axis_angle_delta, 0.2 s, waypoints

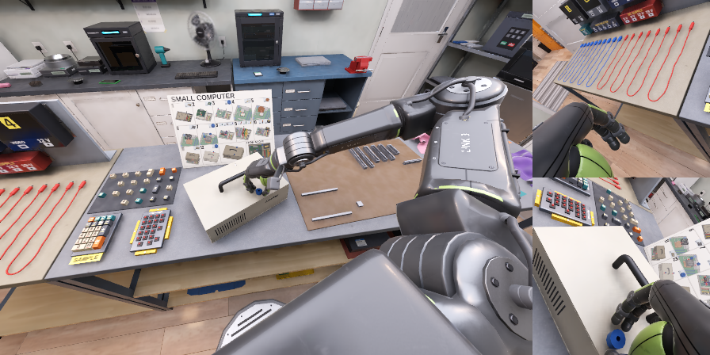R 417 -180 113, 0 0 -100, 80 59 0, 27, tips 15 26 124, 24 68 125, 7 68 125, -10 40 66, -22 39 59. L 346 469 219, 0 0 -100, -82 -57 0, 39, tips 15 -20 124, 23 -74 126, 6 -74 125, -10 -40 66, -21 -39 60. Base. Head -28 48. Camera 91 -36 571, 59 -31 -74, -47 -88 0

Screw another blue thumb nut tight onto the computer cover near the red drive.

right position: 0.0 0.0 0.0; rotation: 0.63 -0.77 -0.06 0.3; gripper: 2.6; thumb: 0.0 0.0 0.0; index: 0.0 -0.1 0.0; middle: 0.0 0.0 0.0; ring: 0.0 0.0 0.0; little: 0.1 0.0 -0.1
left position: 0.0 0.0 0.0; gripper: 4.0; thumb: 0.0 0.0 0.0; middle: 0.0 0.0 0.0; ring: 0.0 -0.1 -0.1; little: 0.0 0.0 -0.1
base: 0.0 0.0 0.0
